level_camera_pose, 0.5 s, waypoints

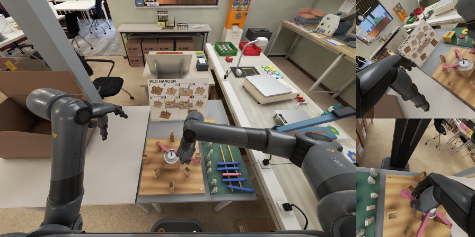R 56 622 292, 18 96 22, -55 28 -79, 7, tips 17 35 124, 25 59 125, 6 59 125, -14 42 56. L -254 417 331, -1 100 -1, -33 -1 -94, 96, tips 17 13 122, 29 -106 123, 6 -107 125, -18 -107 121. Base. Head 0 49. Camera 759, 0 75 66, 100 0 0
R514655323518596522445528421007t500500500i500500500m500500500r500500500 L436604333499600499467499406096t500500500i500500500m500500500r500500500 B500500500 E500500

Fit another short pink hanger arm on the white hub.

R504660319519595523441530425000t501510497i500495499m500495498 L437604333
